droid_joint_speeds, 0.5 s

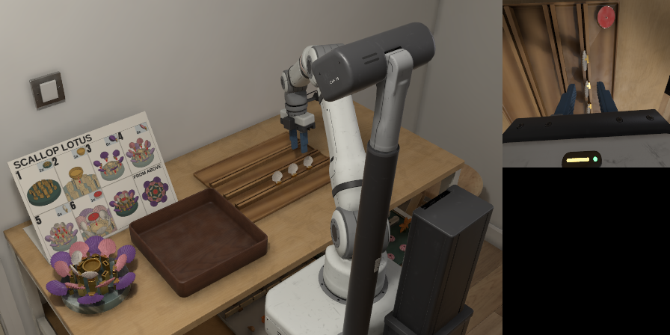R joints 29 45 84 -5 60 64, 566 -301 113, -17 1 -99, -99 0 17, 34. Torso joints 512. Base. Camera -575 844 1205, 62 -52 -59, -64 -77 0

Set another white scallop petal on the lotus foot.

[0.08, 0.11, -0.13, -0.01, 0.01, -0.04, 0.69, 0.000, 0.000, 0.000, 0.000]
